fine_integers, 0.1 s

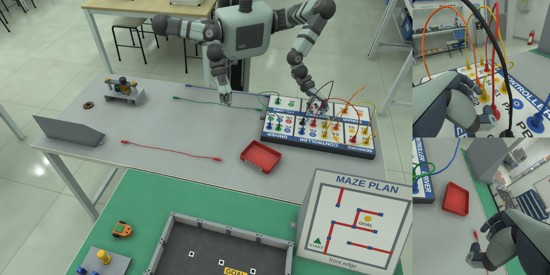R 505 -242 183, 0 0 -100, 100 1 0, 14, tips 14 21 90, 14 58 91, 5 37 62, -8 34 55. L 597 139 87, 59 -33 -73, -52 -85 -3, 14, tips 14 -21 90, 14 -58 92, 5 -37 62, -8 -34 55. Base. Camera 1362 -510 925, -67 14 -73, 25 97 -5
50506,-24179,18294,-22143,-22272,-31,1359,1403,2105,9021,1420,5794,9116,475,3654,6234,-836,3394,5522,59693,13918,8690,26692,-7622,10570,1429,1419,-2062,9049,1406,-5826,9161,542,-3676,6202,-842,-3357,5515,0,0,0

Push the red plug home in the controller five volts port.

50443,-24190,18331,-22148,-22273,-42,1432,1470,2073,9032,1412,5748,9094,469,3660,6251,-834,3394,5532,60249,13597,8131,26687,-7652,10599,1396,1457,-2113,9073,1423,-5823,9155,544,-3682,6188,-841,-3357,5525,14,-8,-2
